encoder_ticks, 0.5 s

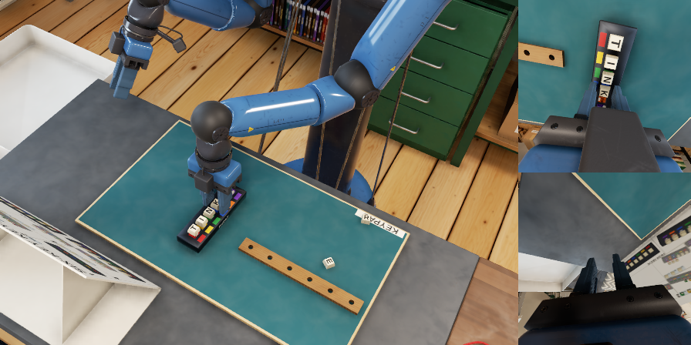R joints 15 -8 134 0 -98 25, 440 -312 169, 46 -12 -88, 59 78 20, 30. L joints -31 22 79 -3 -103 29, 503 -23 52, 1 5 -100, -1 -100 -5, 30. Torso joints 725. Base. Camera 1120 386 1015, -58 -30 -76, -52 85 6
2219,1961,3577,2048,933,2329,30,1698,2302,2950,2015,877,2382,30,725,0,0,2048

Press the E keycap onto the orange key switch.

2218,1960,3578,2048,933,2330,30,1698,2286,3011,2013,859,2368,30,725,0,0,2048
